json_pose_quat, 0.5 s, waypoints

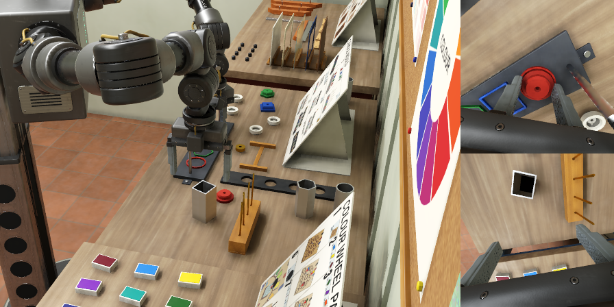R 380 -391 183, 0 0 -100, 93 -38 0, 110. L 491 93 34, 0 0 -100, 94 34 0, 45. Base. Camera 248 -1415 860, 16 84 -52, 98 -18 2
{"right": {"position": [0.380, -0.391, 0.183], "rotation": [0.001, -0.830, -0.558, 0.001], "gripper": 0.110}, "left": {"position": [0.491, 0.093, 0.034], "rotation": [0.001, -0.573, -0.820, 0.000], "gripper": 0.045}, "base": [0.000, 0.000, 0.000]}

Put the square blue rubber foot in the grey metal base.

{"right": {"position": [0.380, -0.390, 0.183]}, "left": {"position": [0.493, 0.093, 0.056], "rotation": [-0.001, -0.572, -0.820, 0.000], "gripper": 0.056}}
